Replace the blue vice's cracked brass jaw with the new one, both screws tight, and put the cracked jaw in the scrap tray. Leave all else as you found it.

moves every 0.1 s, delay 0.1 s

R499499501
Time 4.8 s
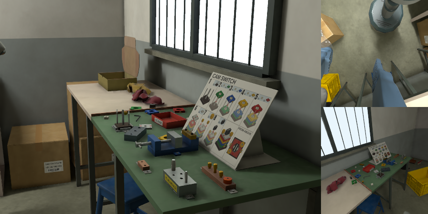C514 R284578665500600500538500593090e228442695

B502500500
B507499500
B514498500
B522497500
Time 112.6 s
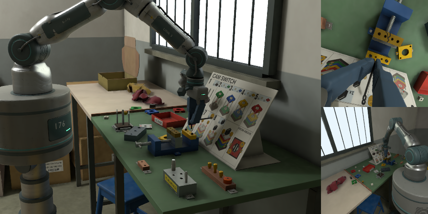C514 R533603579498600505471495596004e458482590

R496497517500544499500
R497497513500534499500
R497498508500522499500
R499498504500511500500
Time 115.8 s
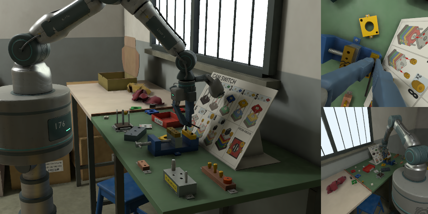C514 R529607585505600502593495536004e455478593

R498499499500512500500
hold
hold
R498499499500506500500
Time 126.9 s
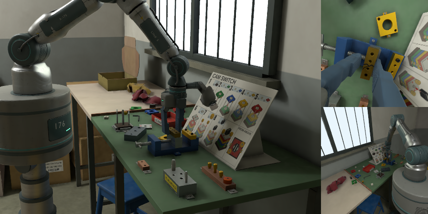C514 R518611575500600500593500538034e454477588

hold
hold
hold
hold
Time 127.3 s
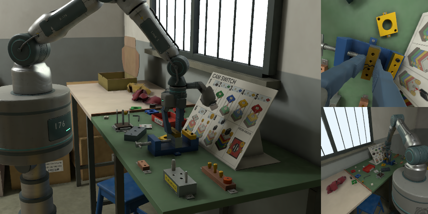C514 R519611575500600500593500537024e454477588

hold
R498498500
R498496500
R499492500
R499486500
R499482500
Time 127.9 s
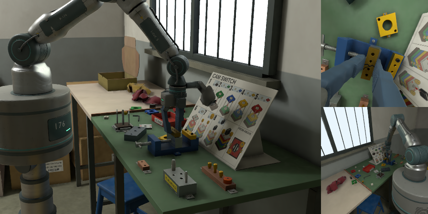C514 R518609575500600500593500537024e453475588

R499482500
R499486499
R499492499
hold
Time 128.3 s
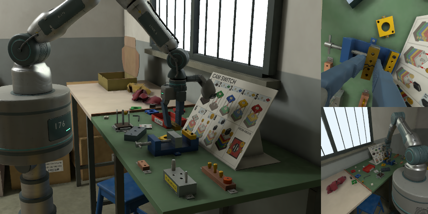C514 R518604574500600500593500538024e451473589

R499498500
hold
R499498501
R498498507
R496498515
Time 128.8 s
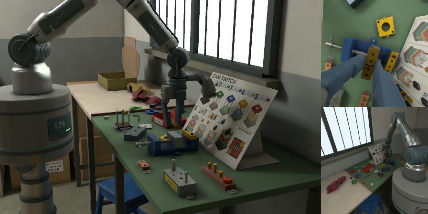C514 R518604575500600500593500537024e450472589

R494498530500499500500
R492497542500498500500
R491498552500498500500
R490498555500498500500
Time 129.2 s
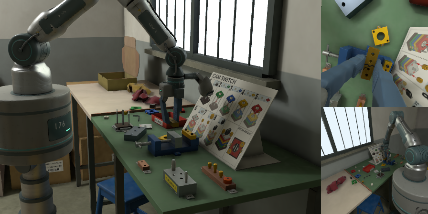C514 R516604589500600500592500539024e449469598

R491498556500498500500
R492498556500498500500
R494498557501498500500
R496498557501497500500
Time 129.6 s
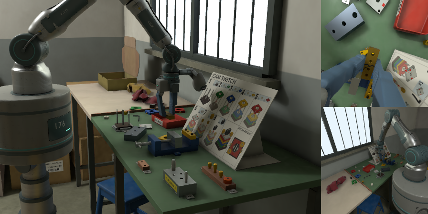C514 R512604612500600499591501542024e448468611

R498498556
R499498556501498500500
R501498557501498500500
R502498557501498500500
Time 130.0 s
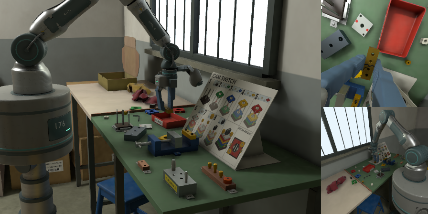C514 R512604637500600499590500544024e447469624

R504498556500498500500
R504499555500498500500
R503501548501498500500
R502505538501498499500
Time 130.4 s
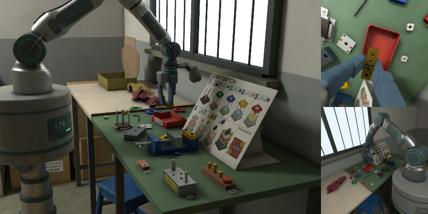C514 R513604660499600499588501547024e448475637

R502509522501499499500
R500511509
R500506501
R499501499
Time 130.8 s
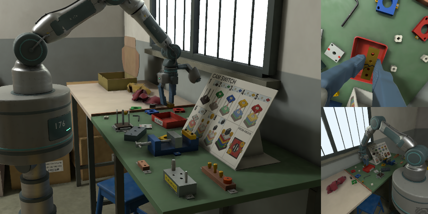C514 R514609669500600499588500548024e449479640

hold
hold
R500501496
R501506492
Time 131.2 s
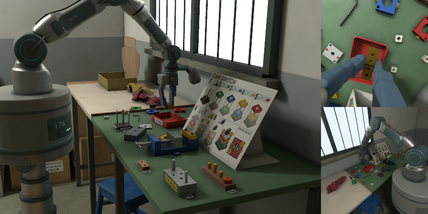C514 R514610668500600500588500548024e449479640

R504514486
R506520483
R504525488
R501526494
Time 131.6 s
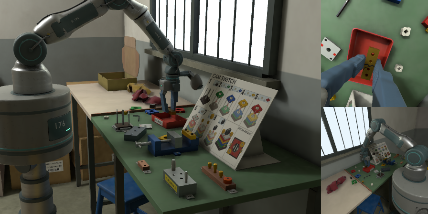C514 R516620663500600500588500548024e454485638

R499521499
R499514499
R499509500
R499506499
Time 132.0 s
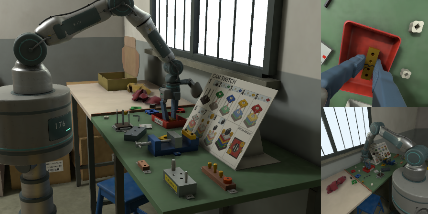C514 R516626663500600500588500548024e456490639

R498503500
hold
hold
R498500499500500500510
R498499499
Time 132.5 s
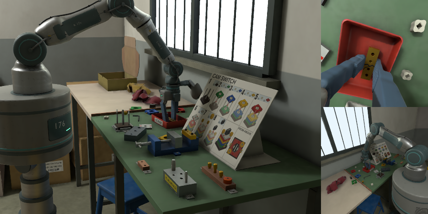C514 R516626663500600500588500548024e456490639

R498498499
hold
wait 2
R500498500
R501497501
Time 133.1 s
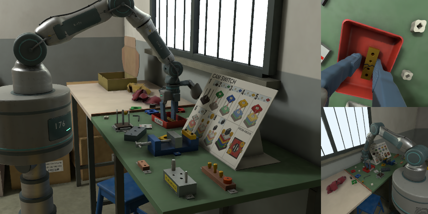C514 R516626663500600500588500548034e456490639

R501493501
R499487500500500500505
R498477499
R497469498500500500515
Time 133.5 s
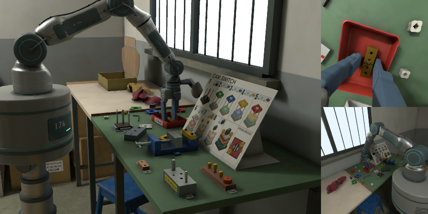C514 R517623663500600500588500548039e455487639

R493460497
R488457496500500500515
R485460495
R485467494500500501507
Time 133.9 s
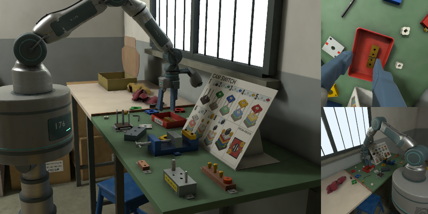C514 R514607662501600500588499548065e448474636

R489477495
R493485497
R496493499
hold
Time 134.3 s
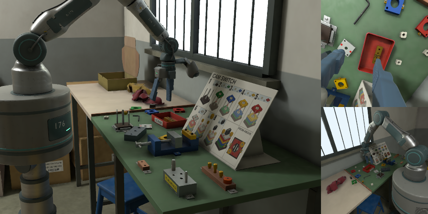C514 R510599660500600500588500548070e444469634

hold
R499498499
hold
hold
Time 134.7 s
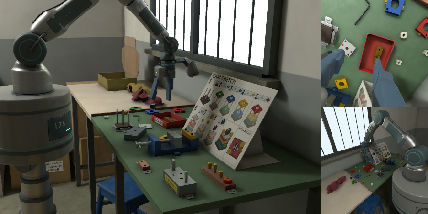C514 R510599660500600500588500548070e444469634

hold
hold
hold
hold
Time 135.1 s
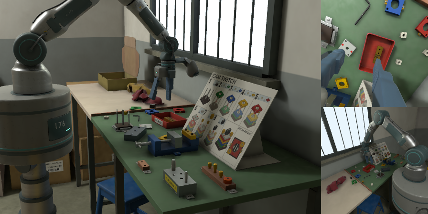C514 R510599660500600500588500548070e444469634

done
